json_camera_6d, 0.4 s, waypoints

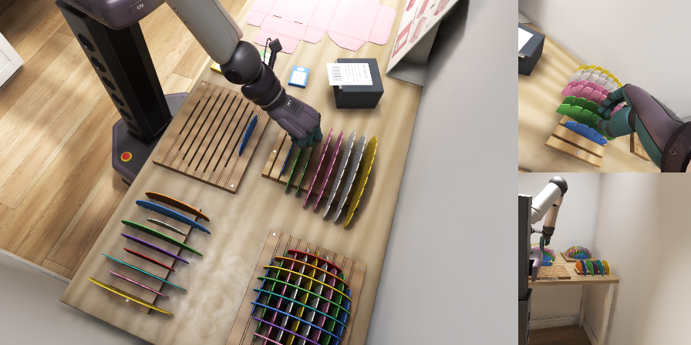R 97 -80 763, 10 48 87, 92 28 -26, 9, tips 15 35 124, 24 59 125, 7 59 125, -10 40 66, -21 39 59. Base. Camera 754, 3 -44 -90
{"arm": {"position": [0.097, -0.080, 0.763], "rotation": [0.373, -0.828, 0.418, 0.923, 0.283, -0.261], "gripper": 0.009, "thumb": [0.015, 0.035, 0.124], "index": [0.024, 0.059, 0.125], "middle": [0.007, 0.059, 0.125], "ring": [-0.010, 0.040, 0.066], "little": [-0.021, 0.039, 0.059]}, "base": [0.000, 0.000, 0.000]}

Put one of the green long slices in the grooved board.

{"arm": {"position": [0.097, -0.069, 0.785], "rotation": [0.373, -0.827, 0.420, 0.922, 0.281, -0.265], "gripper": 0.009, "thumb": [0.015, 0.036, 0.124], "index": [0.024, 0.059, 0.125], "middle": [0.007, 0.059, 0.125], "ring": [-0.010, 0.041, 0.065], "little": [-0.021, 0.039, 0.059]}, "base": [0.000, 0.000, 0.000]}
